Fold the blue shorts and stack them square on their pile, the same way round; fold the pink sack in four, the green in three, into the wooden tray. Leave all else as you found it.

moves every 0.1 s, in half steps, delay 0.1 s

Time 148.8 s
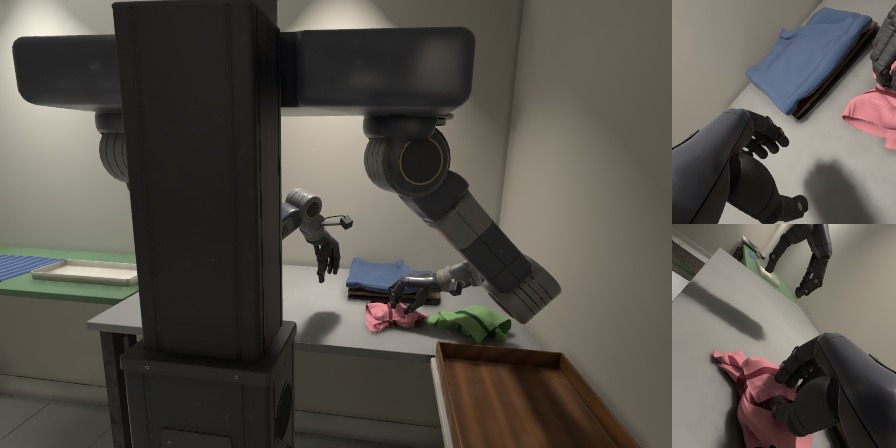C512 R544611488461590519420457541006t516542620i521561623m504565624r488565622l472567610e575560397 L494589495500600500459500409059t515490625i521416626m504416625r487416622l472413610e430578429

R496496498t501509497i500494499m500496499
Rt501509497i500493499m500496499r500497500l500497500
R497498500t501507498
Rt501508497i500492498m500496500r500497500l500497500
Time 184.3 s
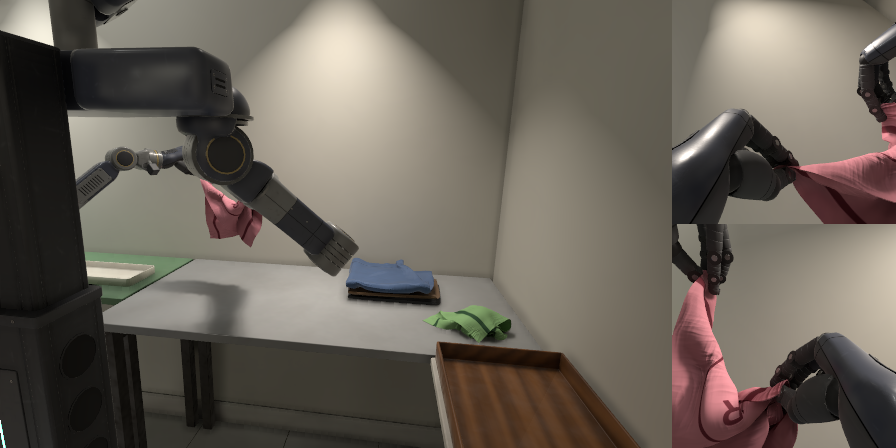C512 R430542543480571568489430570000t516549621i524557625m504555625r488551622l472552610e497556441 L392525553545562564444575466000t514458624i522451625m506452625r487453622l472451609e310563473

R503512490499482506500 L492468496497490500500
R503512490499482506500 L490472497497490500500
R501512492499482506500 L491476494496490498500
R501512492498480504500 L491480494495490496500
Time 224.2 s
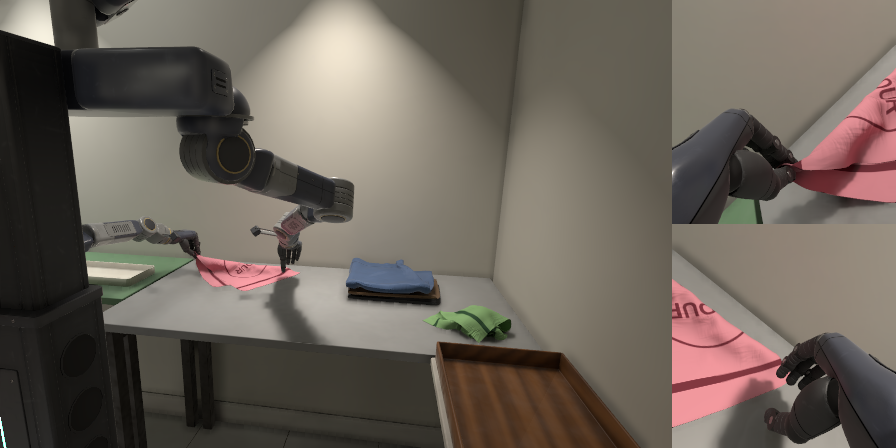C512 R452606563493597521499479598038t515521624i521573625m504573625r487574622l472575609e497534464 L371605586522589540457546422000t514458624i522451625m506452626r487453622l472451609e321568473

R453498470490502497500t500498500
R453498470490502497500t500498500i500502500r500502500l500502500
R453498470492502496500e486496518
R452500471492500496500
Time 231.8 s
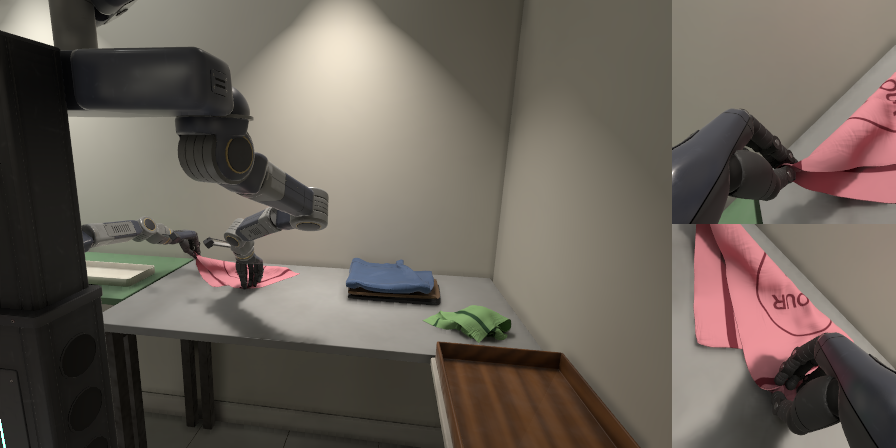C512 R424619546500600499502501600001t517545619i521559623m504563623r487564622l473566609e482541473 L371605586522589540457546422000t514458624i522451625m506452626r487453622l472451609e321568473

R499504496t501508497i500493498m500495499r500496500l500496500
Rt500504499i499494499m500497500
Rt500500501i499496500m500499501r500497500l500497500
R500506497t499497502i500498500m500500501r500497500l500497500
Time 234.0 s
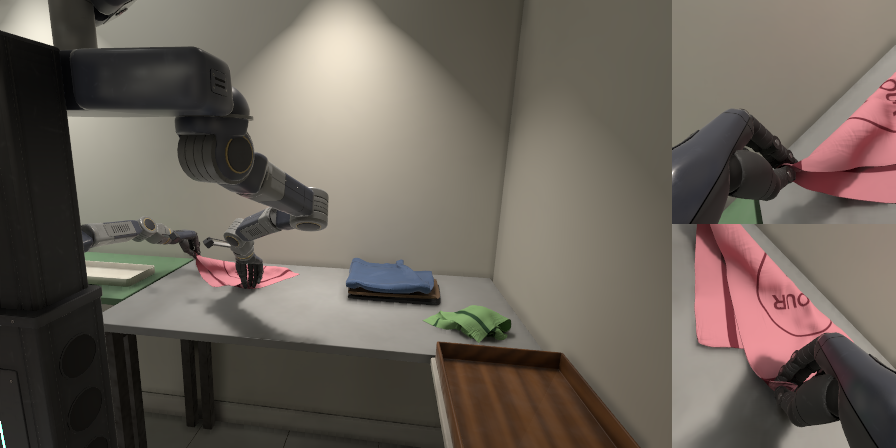C512 R424619546500600500502500600000t515547621i521558624m504554623r487554622l472556609e482541473 L370605586522589540457546422000t514458624i522451625m506452626r487453622l472451609e321568473

R500504497t504525486
Rm500493497r500499500
Rl500499500
Ri497482493m501493497
R501500494500500500500t504525486 L500496497
R502494493503500500500r500499500 L501490494500498500500
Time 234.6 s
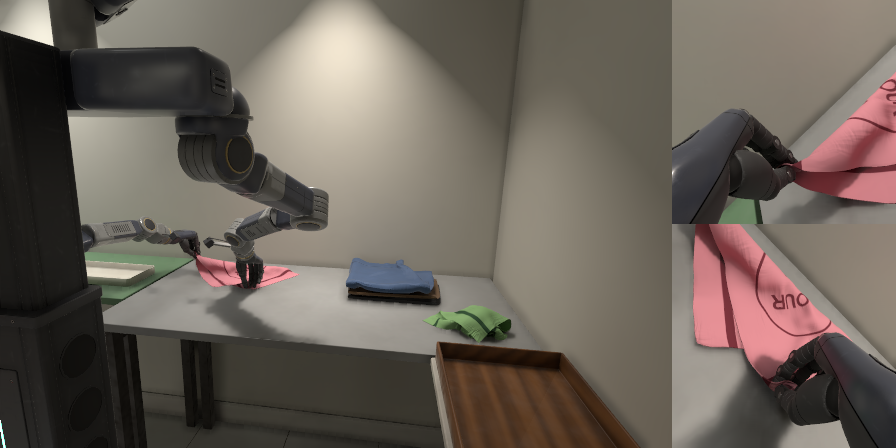C512 R424619546500600500501500600000t515549621i522557625m504554623r487553622l472555609e482541473 L371605586522589540457546422000t514458624i522451625m506452626r487453622l472451609e321568473

R505484494504498502500t505525485i499481492m501492497l500499500 L500484490
R508470494507496502500t505525485 L502478486500498500500
R511458492511496505500 L504472482
R513452491512496506500r500499500l500499500 L505466479500496500500
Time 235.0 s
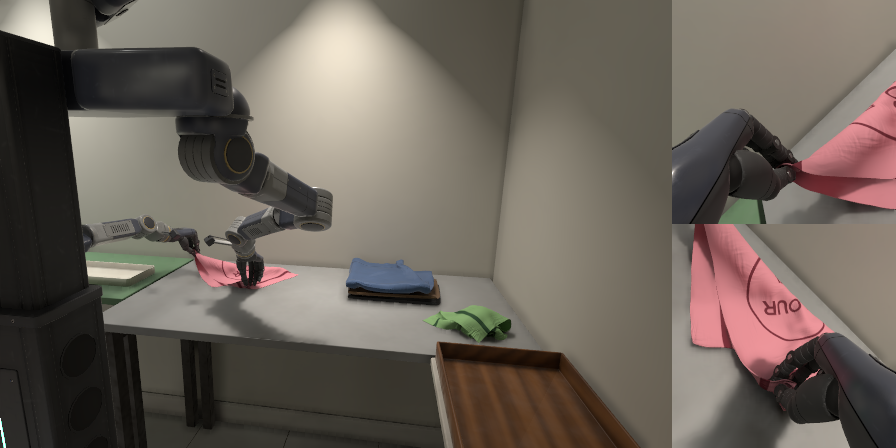C512 R426613545498600505499495600000t517551620i528555625m504554624r487552622l472554609e487540469 L371600583522589540458546422000t514458624i522451625m506452626r487453622l472451609e321570470

R515450489511496505500t503524486i491484493e535484480 L502464476e498506487
R513450488511496505500e533480481 L501464474498496501500
R513450488511494505500i494483492 L501464474
R513450488509494506500i499480491m501491496 L503464473500496500500
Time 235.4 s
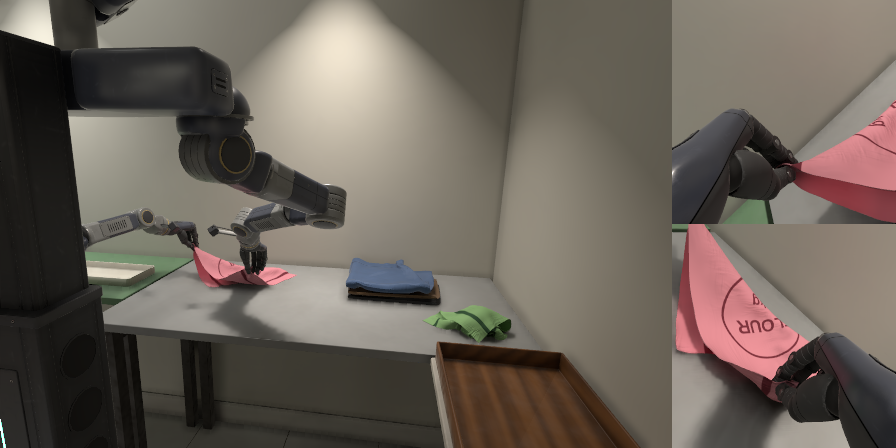C512 R429602543494599513496487599000t515552620i521557626m503554624r487551622l472553609e495537464 L371593578520589540460545420000t514458624i522451625m506452626r487453622l472451609e321572466

R513450488509496506500 L503462473500496500500
R515452487509496506500r500499500 L502462472500496500500
R515452487508494507500e529478476 L500462470
R515452487508496507500l500499500e528474477 L502464469500498500500
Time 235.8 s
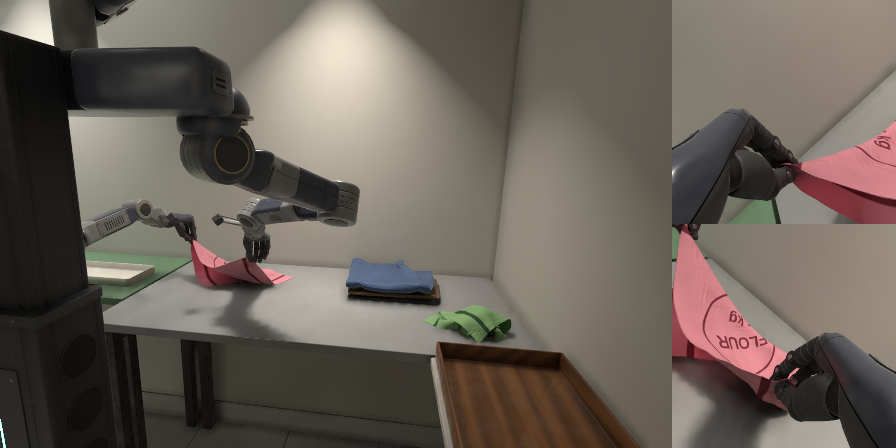C512 R432593542489598518494481598000t517552620i526557626m504551624r487551622l472553609e502534458 L372585573519589541462545419000t514458624i522451625m506452626r487453622l472451609e322574462

R514452485508496507500m501494497 L502464469500496500500
R513452483509496506500 L501462467
R513452483508496504500 L502462466499498498500
R514452482506496505500t502523486 L501462464499498498500
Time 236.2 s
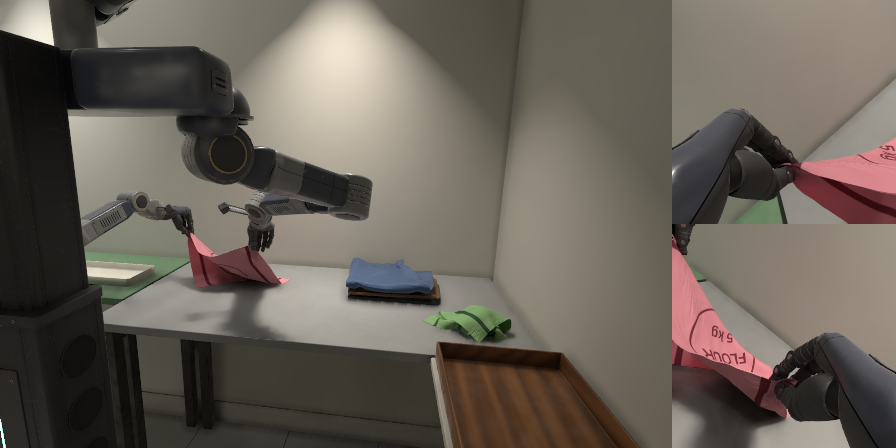C512 R434583539484596524492474596000t517552620i526556626m504551624r487550622l472552609e508530452 L372577567518589542464545419000t514458624i522451625m506452626r487453622l472451609e324575459

R514454482506494505500e524470472 L500462466499496498500
R513454481506494505500e523472471 L500462463
R515456479506496505500e520472470 L502462462500498500500
R515454479508496507500e519470469 L500464460499498498500
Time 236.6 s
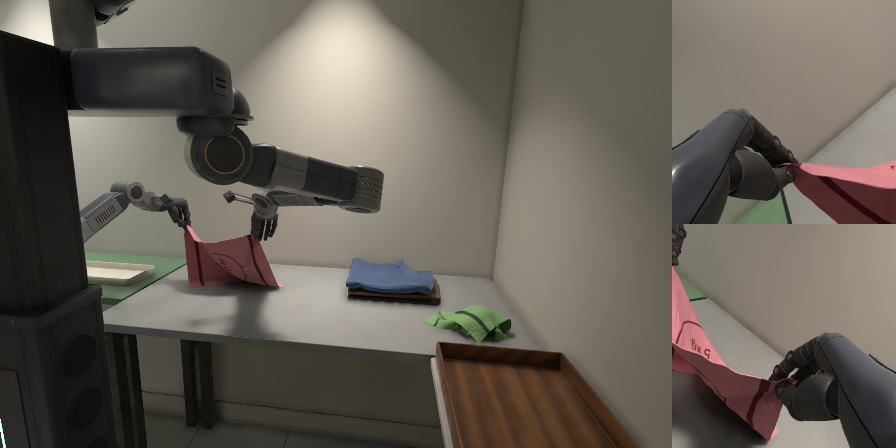C512 R438572535479594528489469595000t517552620i526556626m504551624r487550622l472552609e513524445 L373569559518589542466546418000t514458624i522451625m506452626r487453622l472451609e325577457

R513454478506496505500 L500464460500498497500
R513456478505496506500 L499462458500498497500
R513456478505496506500 L501460457499496498500
R513456478506496505500 L501462457
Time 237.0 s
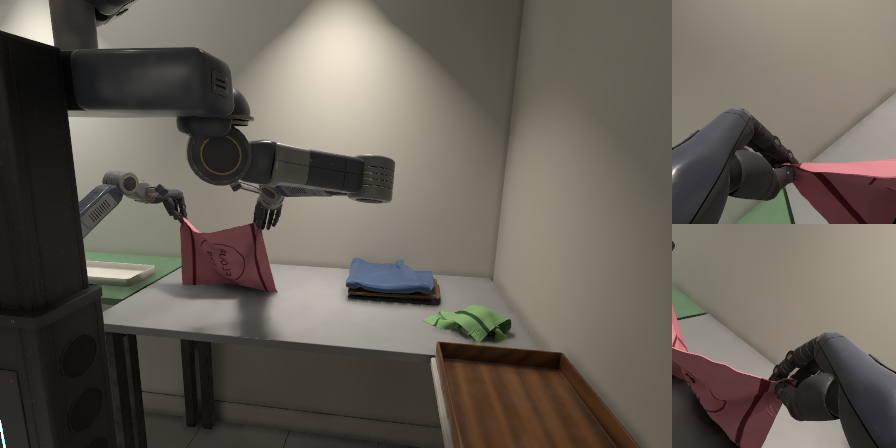C512 R441563531474591531488465593000t517552620i526556625m504551624r487550622l472552609e517517437 L373561550519589542469546417000t514458624i522451625m506452626r487453622l472451609e326578455

R512456476505496506500 L500462456499498498500
R514456475504496505500 L499462454500498497500
R512460476504496505500 L500464456
R510466480504496505500e504448472 L500470463499498498500
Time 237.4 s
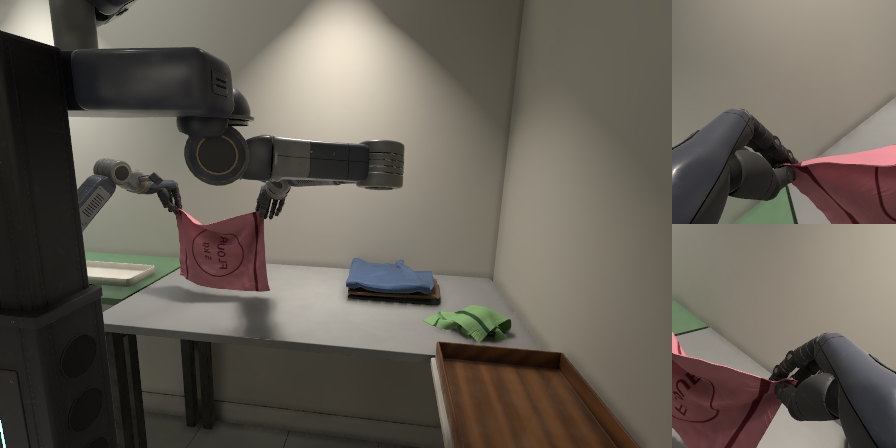C512 R444553526470589534487461591000t517552620i526556625m504551624r487550622l472552609e519508429 L373553541520588543471547417000t514458624i522451625m506452626r487453622l472451609e326578454

R508474484e503456478 L499476471
R505482486501498502500e499468486 L499482478
R501488492501498502500e500480490 L499488486
Re500492497
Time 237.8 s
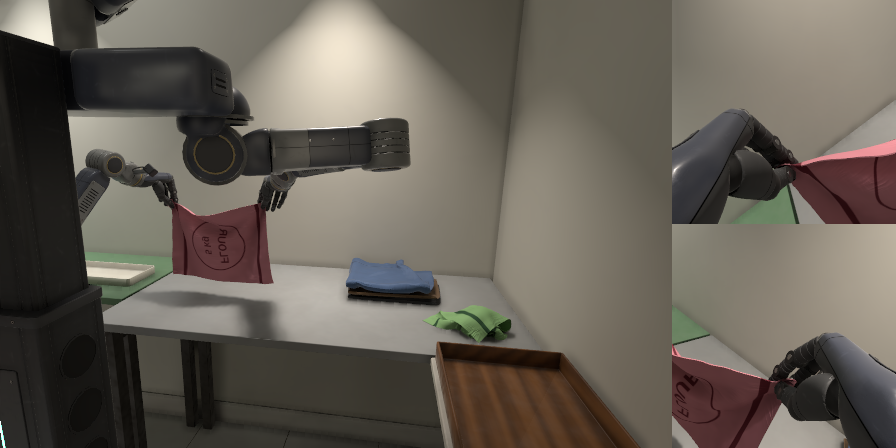C512 R446548523467588534486459590000t517552620i526556625m504551624r487550622l472552609e519501425 L373548535520589542471546416000t514458624i522451625m506452626r487453622l472451609e326577456

R499498498
hold
hold
R499498498 L498500497
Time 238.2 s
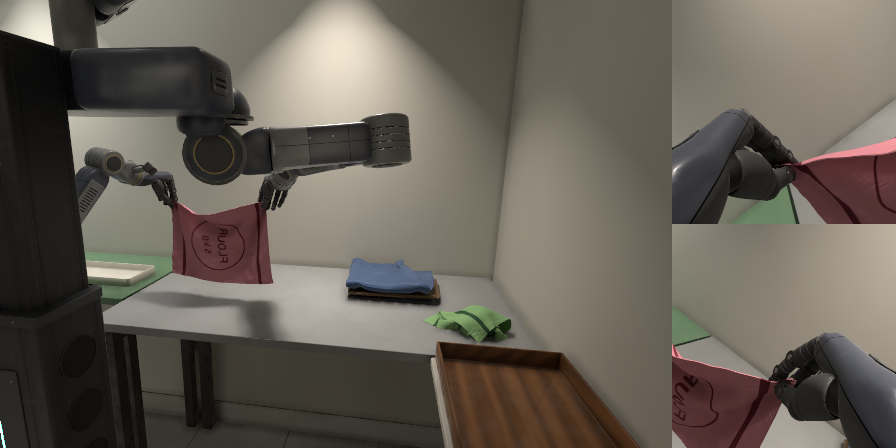C512 R446548523467588534486459590000t517552620i526556625m504551624r487550622l472552609e519501425 L373548535520589542471546416000t514458624i522451625m506452626r487453622l472451609e326577456

hold
L499498498502500499500
L499498498
hold
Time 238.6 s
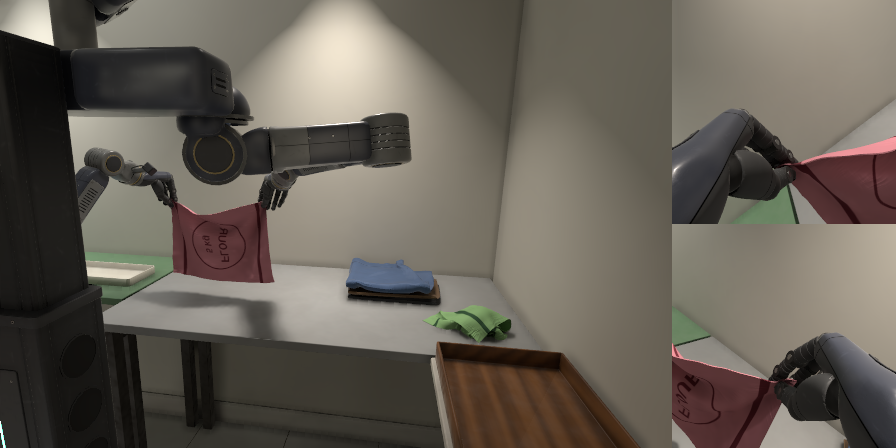C512 R446548523467588534486459590000t517552620i526556625m504551624r487550622l472552609e519500425 L374548535520588543471547416000t514458624i522451625m506452626r487453622l472451609e326578455

hold
hold
hold
hold
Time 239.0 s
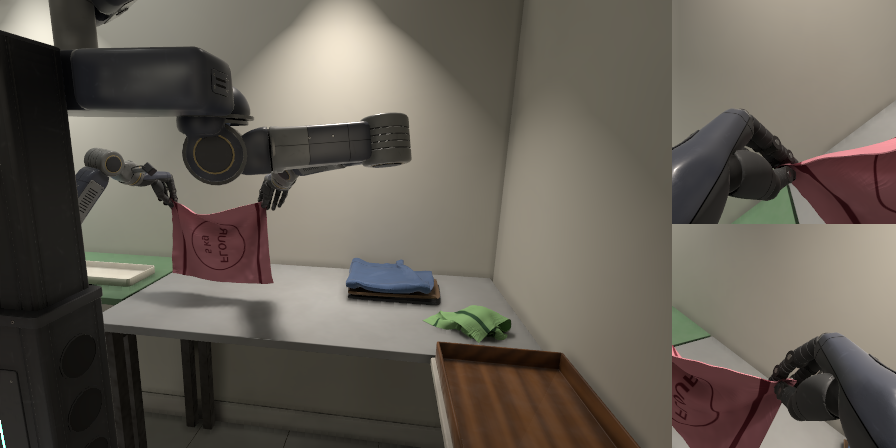C512 R446548523467588534486459590000t517552620i526556625m504551624r487550622l472552609e519500425 L373548535520588543471547416000t514458624i522451625m506452626r487453622l472451609e326578455

hold
hold
hold
hold
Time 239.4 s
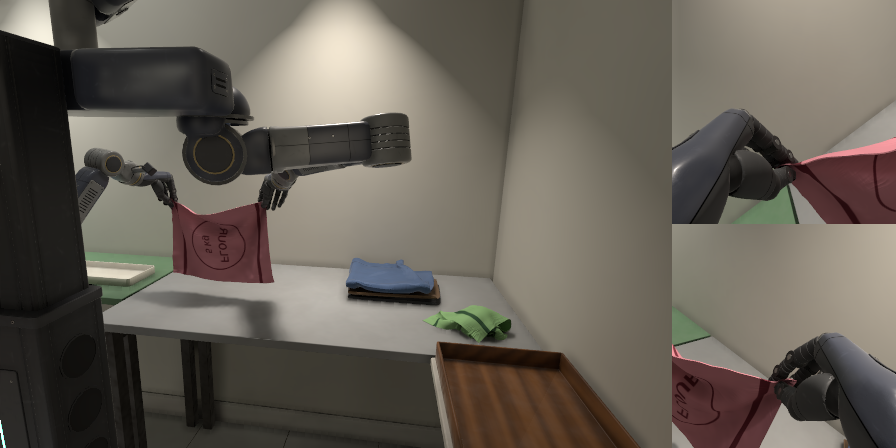C512 R446548523467588534486459590000t517552620i526556625m504551624r487550622l472552609e519500425 L373548535520588543471547416000t514458624i522451625m506452626r487453622l472451609e326578455

hold
hold
hold
hold
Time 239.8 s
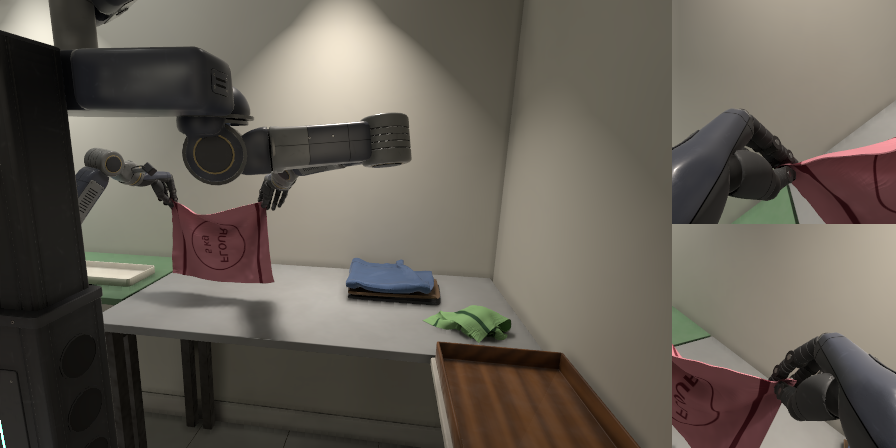C512 R446548523467588534486459590000t517552620i526556625m504551624r487550622l472552609e519500425 L373548535520588543471547416000t514458624i522451625m506452626r487453622l472451609e326578455

hold
hold
hold
hold
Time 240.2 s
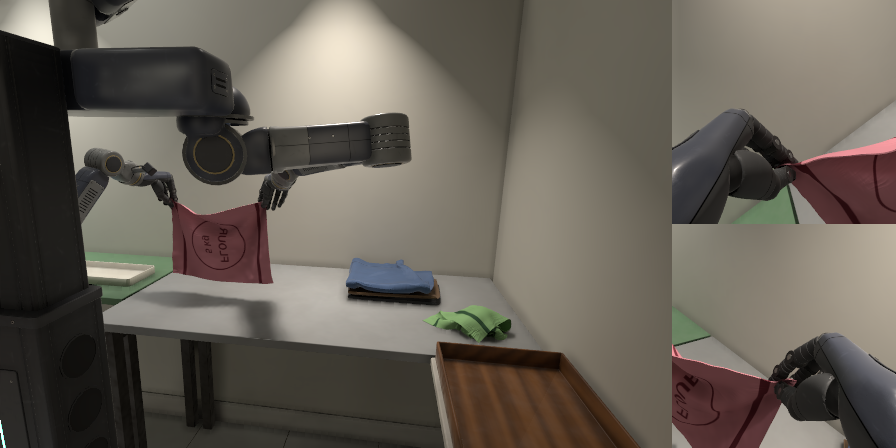C512 R446548523467588534486459590000t517552620i526556625m504551624r487550622l472552609e519500425 L373548535520588543471547416000t514458624i522451625m506452626r487453622l472451609e326578455

hold
hold
R499504498498500501500 L497506500497498500500
R499512498497500500500 L497512500496498501500
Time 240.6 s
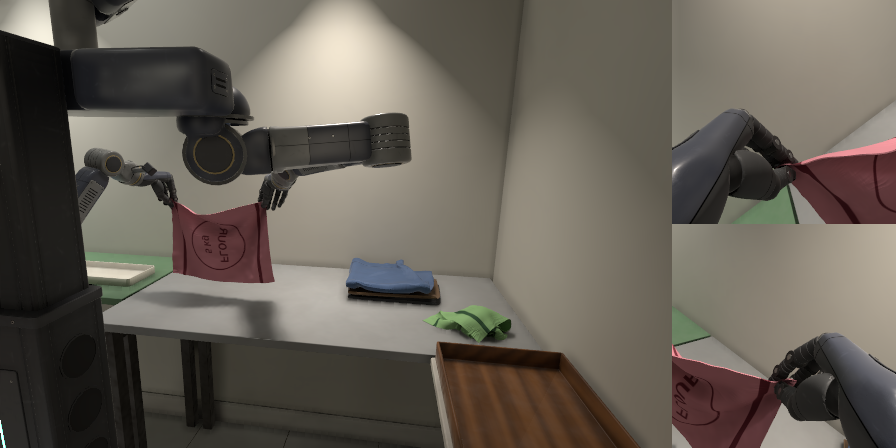C512 R446548523467588534486460590000t517552620i526556625m504551624r487550622l472552609e519500425 L373548535520588543472547416000t514458624i522451625m506452626r487453622l472451609e326578455

R500518500496500498500 L497518500494500502500
R500524500494500499500 L497522500494502502500
R501530502494500499500 L495528504492500503500
R504532505494500499500 L496532505492500503500
